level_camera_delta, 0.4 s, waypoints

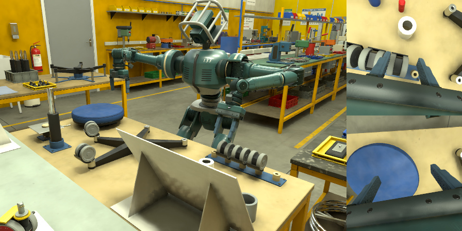R -315 346 1596, 0 100 0, 83 0 -55, 110. L 209 408 1051, -33 87 -36, -74 0 68, 58. Base. Camera 556, 0 30 95, 100 -1 0

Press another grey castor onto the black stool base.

R500500500 L517501502500501500500 B500500500
